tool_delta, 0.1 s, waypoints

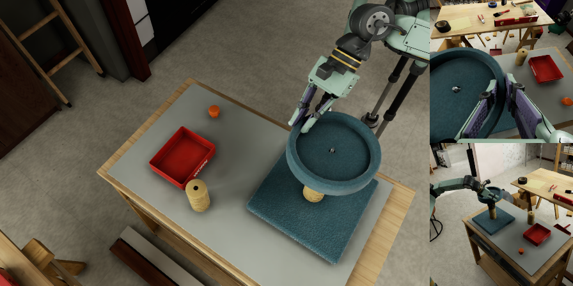R 154 621 437, -51 73 -46, -67 -1 74, 16. Camera 922, -7 85 53, 100 8 0

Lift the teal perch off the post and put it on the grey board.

R520500479500500500484
